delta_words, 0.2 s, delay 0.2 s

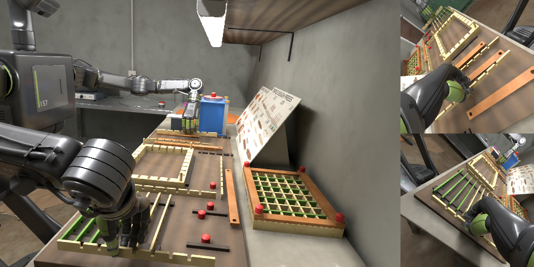R -128 330 367, 0 100 0, -5 0 100, 0, tips 15 38 124, 21 54 126, 4 53 124, -13 50 122, -28 50 109. L -41 328 1137, 1 99 12, 18 -12 98, 0, tips 16 -39 124, 21 -55 125, 4 -53 125, -12 -50 122, -28 -51 109. Base. Camera 1232, 2 28 96, 100 -7 0

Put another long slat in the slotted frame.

R left 1 up 1 close 1t501512496i499492497m500499499r501498499l501500500 L left 5 up 20 near 76 tipnear 2 ccw 19 tipright 1 close 1t499491497i499507498m500502499r500501499l500500500
